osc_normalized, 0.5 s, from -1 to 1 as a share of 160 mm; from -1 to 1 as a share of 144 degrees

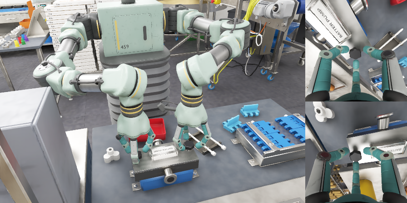R 578 -81 119, 0 0 -100, 66 75 0, 42, tips 0 -29 147, 25 14 146, -25 14 147. L 579 87 121, 0 0 -100, -100 6 0, 41, tips 0 29 147, 25 -14 147, -25 -14 147. Base. Camera 1060 -120 590, -84 17 -52, 22 97 -4

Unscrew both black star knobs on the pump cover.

[0.004, -0.004, -0.004, 0.000, 0.001, 0.018, 0.80, 0.000, 0.070, -0.025, -0.086, -0.046, -0.036, 0.090, -0.046, -0.037, 0.005, -0.003, -0.004, 0.000, 0.001, 0.018, 0.76, 0.000, -0.079, -0.027, -0.099, 0.059, -0.036, 0.096, 0.058, -0.038, 0.000, 0.000, 0.000]
